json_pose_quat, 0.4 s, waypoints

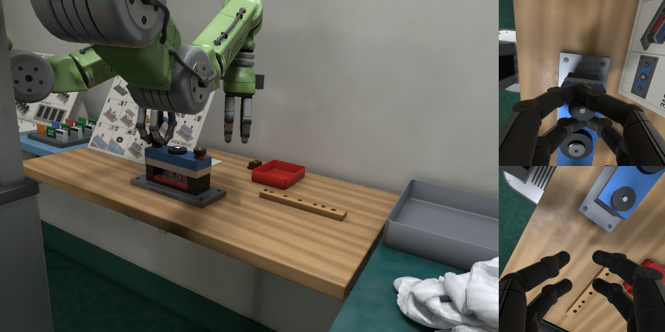R 397 -131 182, -1 0 -100, 81 58 -1, 24, tips 18 -20 147, 18 20 147, -18 20 147, -18 -20 147. L 397 109 124, -1 0 -100, 100 8 -1, 0, tips 21 -2 142, 18 -9 146, -18 0 143, -18 8 146. Base. Camera -312 -575 388, 82 47 -32, 51 -86 7
{"right": {"position": [0.397, -0.131, 0.182], "rotation": [0.003, -0.458, -0.889, 0.004], "gripper": 0.024, "thumb": [0.018, -0.020, 0.147], "index": [0.018, 0.020, 0.147], "middle": [-0.018, 0.020, 0.147], "ring": [-0.018, -0.020, 0.147]}, "left": {"position": [0.397, 0.109, 0.124], "rotation": [0.003, -0.677, -0.736, 0.001], "gripper": 0.000, "thumb": [0.021, -0.002, 0.142], "index": [0.018, -0.009, 0.146], "middle": [-0.018, 0.000, 0.143], "ring": [-0.018, 0.008, 0.146]}, "base": [0.000, 0.000, 0.000]}

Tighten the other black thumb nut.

{"right": {"position": [0.396, -0.130, 0.182], "thumb": [0.018, -0.021, 0.147], "middle": [-0.018, 0.020, 0.146]}, "left": {"position": [0.397, 0.109, 0.126], "rotation": [0.000, -0.780, -0.626, -0.001], "thumb": [0.019, -0.008, 0.139], "index": [0.018, 0.016, 0.133], "middle": [-0.018, 0.014, 0.134], "ring": [-0.018, -0.016, 0.134]}}
